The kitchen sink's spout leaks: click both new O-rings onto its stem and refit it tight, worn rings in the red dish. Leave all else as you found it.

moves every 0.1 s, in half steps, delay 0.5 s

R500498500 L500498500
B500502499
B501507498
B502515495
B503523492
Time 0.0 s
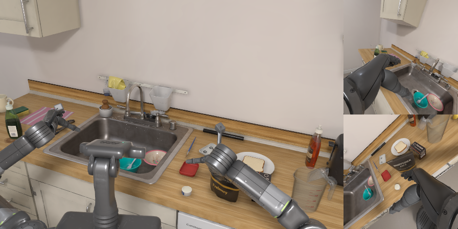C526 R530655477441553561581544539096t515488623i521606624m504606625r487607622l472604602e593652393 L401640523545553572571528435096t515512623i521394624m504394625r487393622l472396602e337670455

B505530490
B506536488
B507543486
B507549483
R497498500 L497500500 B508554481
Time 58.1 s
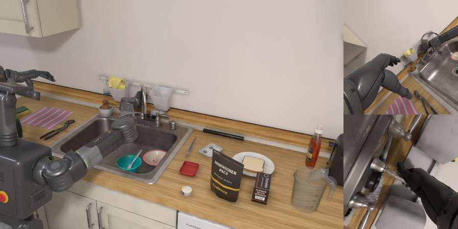C526 R472682667586524545453500588000t564596580i522561591m505562595r488558590l471553578e452663546 L343641612540584537439555443096t515512623i521394624m504394625r487393622l472396602e249664594

Rm500500499r500500499l500501500
Rt499501500m500500499r500500499l500501500
Ri500499497m500500498
Ri500498496m500500496r500500497
Ri500498495m500500496r500500497l500500499
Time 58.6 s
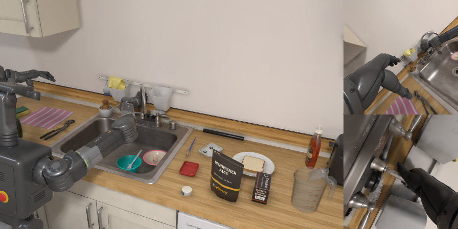C526 R472682667586524545453500588000t564596580i522554581m505550575r488547570l471545562e452663546 L343641612540584537439555443096t515512623i521394624m504394625r487393622l472396602e249664594

Rt499500500m500500496r500500497
Rt501499500i500498495m500500495r500500496l500500498
Rm500500495r500500496
Rm500500495r500500496l500500498
Ri500499495m500500495r500500496l500500498
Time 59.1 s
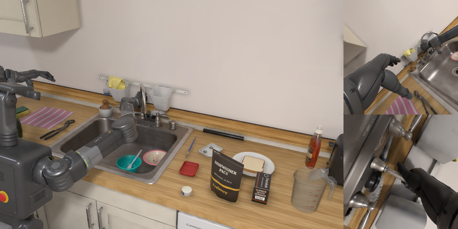C526 R472682667586524545453501589000t564596580i522552578m505550573r488547568l471545562e452663546 L343641612540584537439555443096t515512623i521394624m504394625r487393622l472396602e249664594

Ri500499495m500500495
Ri500499495m500500495r500500496l500500498
R493494496500502503500i500499495m500500495
R494490494500504503500i500499495m500500495r500500496
R493486493501508501500m500500495l500500498
R492482491501510501500i500499495m500500495r500501496
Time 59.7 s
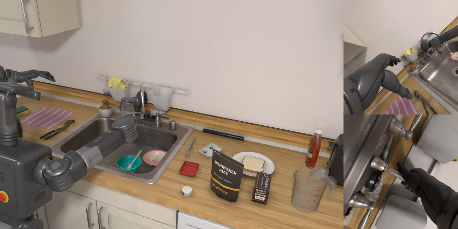C526 R473682667586523545454500589000t563597579i522550576m505548571r488545564l471545560e452663546 L343641612540584537439555443096t515512623i521394624m504394625r487393622l472396602e249664594

R492480491500512503500m500500495r500501496
R494480491500514503500i500499495l500500498
R494482491500514503500m500501495r500501496
R493484493499512504500i501499495m500501495
R493484496m500501495l500500498
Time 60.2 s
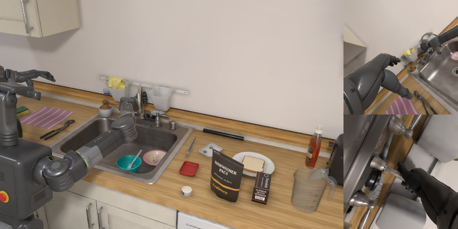C526 R473682666588523541458500591000t563597578i522548574m505546569r488543562l471544558e451663547 L343641612540584537439555443096t515512623i521394624m504394625r487393622l472396602e249664594

R494484500499496504500i500500495m500501495r499501496
R496484501500488503500i500500495m500501495
R501486501500486503500i500500495m500501495
R501486501500486503500i500500495m500501495r500501496l500501498
R500486500499486501500i500500495m500501495
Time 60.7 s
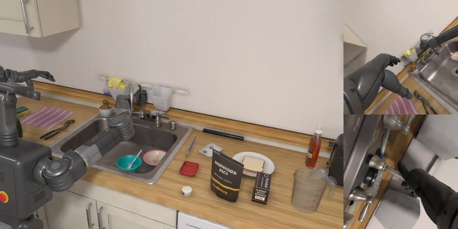C526 R473679664592523531468500595000t563598578i522545571m505545567r488542560l471543557e448661549 L343641612540584537439555443096t515512623i521394624m504394625r487393622l472396602e249664594

R500486500499488501500i500500495m500501495r500501496
R500488500499490501500i500500495m500501495r500501497
R500490497i500501496m500501495r500501497l499500498
R500494497499498501500i501501496r500502497
Ri501501496m500501496r500502497
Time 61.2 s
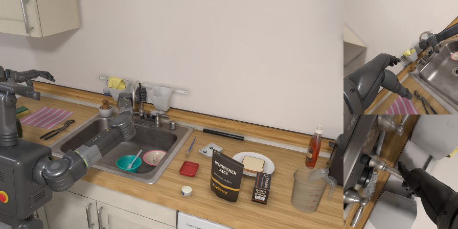C526 R472676666589524539460500592000t563598577i522543567m505543565r488541557l471542557e449660547 L343641612540584537439555443096t515512623i521394624m504394625r487393622l472396602e249664594

Rm500502496r500502497l500501498
R499498496i500501496m500502496r500502497
Ri500501496m500502496
R500492494m500502497r499502497l500501498
R499484496i500501496m500503498
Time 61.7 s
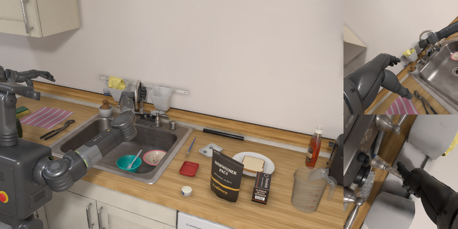C526 R472674667586524546453500588000t564596579i523544562m505542558r488541552l471541556e451659546 L343641612540584537439555443096t515512623i521394624m504394625r487393622l472396602e249664594

R496474490r500502497
R492464483l500501498
R485458464r500502498e513468476
R474456447m500503500e522462465
R465458433500502503500l500501498e527466454
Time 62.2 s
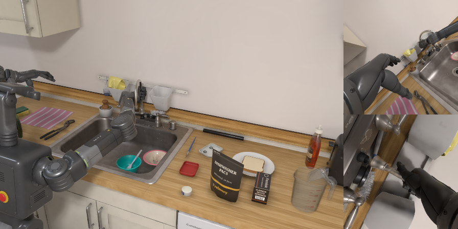C526 R472674667586524546453500588000t565596579i523544559m505543553r488541548l471541555e451659546 L343641612540584537439555443096t515512623i521394624m504394625r487393622l472396602e249664594

R458462426500502506500e530472451
R454466433505502514500e525480459
R451466447512500524500e522490465
R450466463519500534500l500501498e516500479
R447462474525500543500e510506490
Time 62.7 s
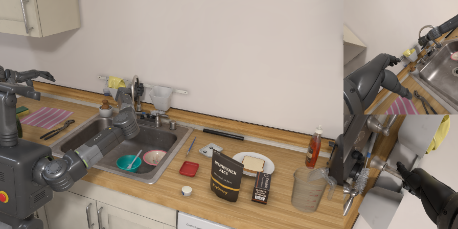C526 R468665659585524546453500588000t565596579i523543558m505543552r488542547l471541554e454653540 L343641612540584537439555443096t515512623i521394624m504394625r487393622l472396602e249664594

R448462481528500548500e507510496
R446468482529500553500e509516497
R448462484532500553500e507518501
R446462482530500551500e506516503
R446466482530498551500e501520507
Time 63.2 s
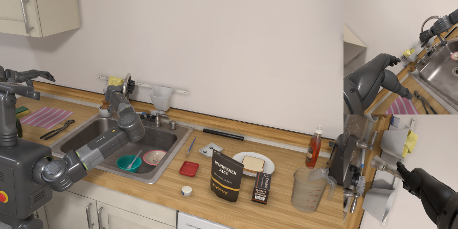C526 R457658646581533549453484587000t565596579i523543558m505543552r488542547l472540554e461649530 L343641612540584537439555443096t515512623i521394624m504394625r487393622l472396602e249664594

R448464484530498551500e500522511
R448468484530500551500e498522513
R448468484529500550500
R451470484528498548500
R458474485524498541500l500501498
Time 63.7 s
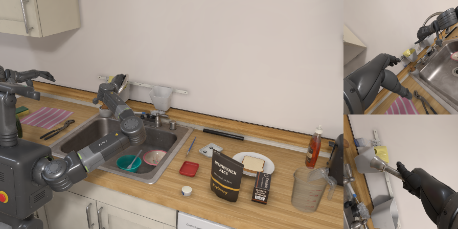C526 R440649642558552563472440575000t565596579i523543558m505543552r488542547l472540553e464653529 L343641612540584537439555443096t515512623i521394624m504394625r487393622l472396602e249664594

R468480490518500533500
R479486493511500520500
R489490494506500511500
hold
hold
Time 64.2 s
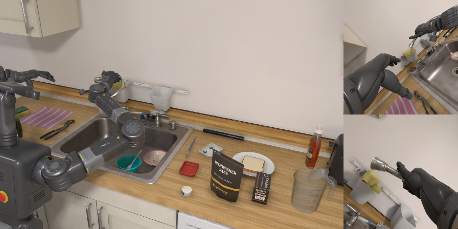C526 R426641639532553579504416554000t565596579i523543558m505543552r488542547l472540553e463660532 L343641612540584537439555443096t515512623i521394624m504394625r487393622l472396602e249664594

hold
R501496496 L500496497
R500484494499498499500e496514507 L500486494e508498506
R499466493e489524514 L499470493e514488506
R499452493500500500500e479520518 L500454492501500499500e516476504
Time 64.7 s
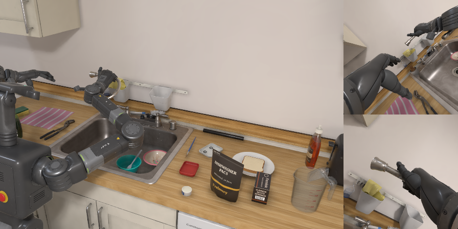C526 R422639638525550583515413547000t565596579i523543558m505543552r488542547l472540553e462663536 L343641612540584537439555443096t515512623i521394624m504394625r487393622l472396602e249664594

R499442493e473510518 L499444493e517466503
R500448494e473500512 L500448494e514466500
R501454496e477490505 L500454497501500501500e509466497
R500456497500500500500e477486503 L501458499e506466494
R501456499e477484503 L501456499e506464494
R500456500e477480503 L501456499e504464493
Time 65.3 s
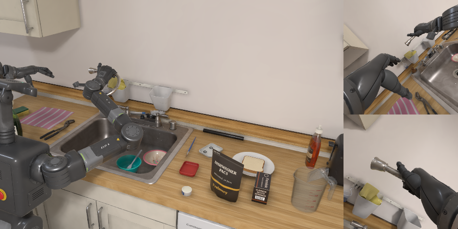C526 R422631638525549583514413547000t565596579i523543558m505543552r488542547l472540553e459666538 L342634611541583537439555443096t515512623i521394624m504394625r487393622l472396602e251661595

R501456499e477478503 L501456499e506464494
R500456497e476480504 L501456499e506464494
R501458499497500500500e474482505 L501456499e507464496
R501460499e473482507 L501458499e506466497
R501464499e472486505 L503464500e507470499
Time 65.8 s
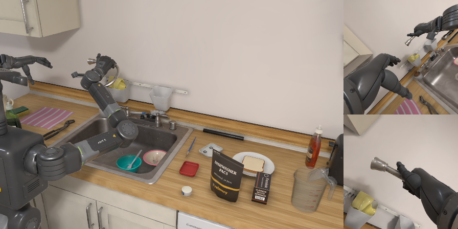C526 R422619637525549584514413547000t565596579i523543558m505543552r488542547l472540553e453664540 L342622611541583538439555444096t515512623i521394624m504394625r487393622l472396602e254651594

R501470499e470492504 L503472500499500501500e503474497
Re469506508 L501482499e506488500
R503496497 L501494499
R501502499 L503500497500500500500
R503492497499500501500
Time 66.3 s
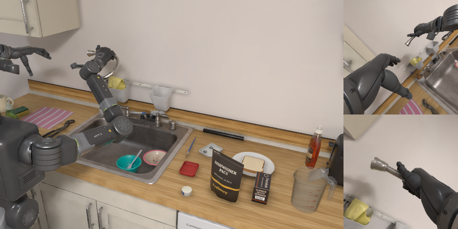C526 R422609638525549583514413547000t565596579i523543558m505543552r488542547l472540553e446659541 L342611611541583538439555444096t515512623i521394624m504394625r487393622l472396602e255642593

R500492494 L500494494
hold
Lm500502500
Li498500500m500519499r500511501l500502501
Li496500500m500544485r500542494l502524507
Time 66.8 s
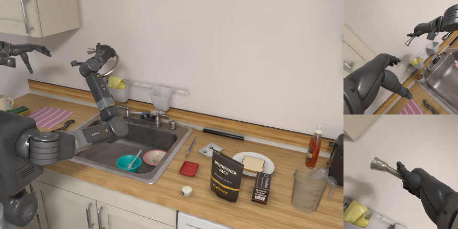C526 R422607639525549583514413547000t565596579i523543558m505543552r488542547l472540553e441660542 L343609612540584537438554443096t515512623i521394624m504394625r487393622l472396602e256639592

Li495500500m501554462r502563467l506554496
Lm502539457r503549448l507560468
Li498500500m502516470l505537455
Lm501504488l501510466
Lm500501494l500500486
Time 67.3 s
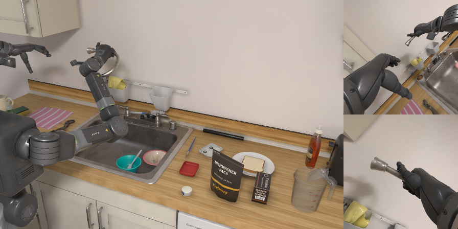C526 R422606638525550583515413547000t565596579i523543558m505543552r488542547l472540553e441660542 L343608612540584537438555443096t515512623i520394624m504407625r487401622l472398604e256639592

Li500501500m500500496r500500495l500499494
L503502500t500494501i500506501m500500497
L507510504499502504500t500489501i500511501
L513526513497506508500t500488501i500514498
L517542523494510511500t500489499i500514492
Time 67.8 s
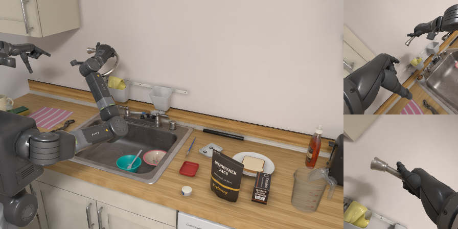C526 R422606638525549583515413547000t565596579i523543558m505543552r488542547l472540553e441660542 L343608612540584537438555443072t515512623i515395624m506456579r490460571l479462566e256639592

L518560533493514513500t500489493i500514484
L518572541491516514500t500487485i501511486
L512572544490514513500t500490484i501510491
L507564538490512510500t500492489i501510497
L502550528493508507500t501489495i500505499
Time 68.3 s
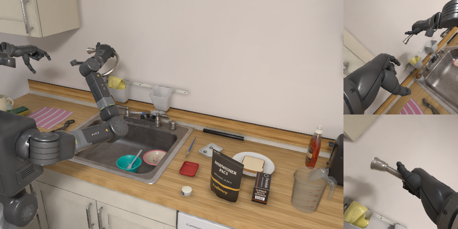C526 R422606638525549583515413547000t565596579i523543558m505543552r488542547l472540553e441660542 L344611613539585535436552444055t515502624i515407625m506456575r490460566l479461560e257640593

L500532517497504503500t502490498i501505500
L500516508499502501500t501497500
hold
Lt500501500
Lt500497500i500501500
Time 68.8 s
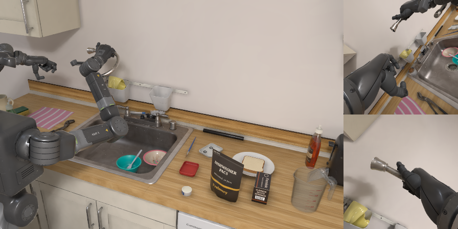C526 R422606639525550583515413547000t565596579i523543558m505543552r488542547l472540553e441660542 L347631625532592522423539449025t516483607i517429607m506456575r490460566l479461560e257649593

Lt500496500
Lt500498499i500503499m500500499
Lt500494498i501508498m500500497r500499498l501499498
L501496496t500499500i500501500m500500499r500499500l501500500
Li499497501m500500501
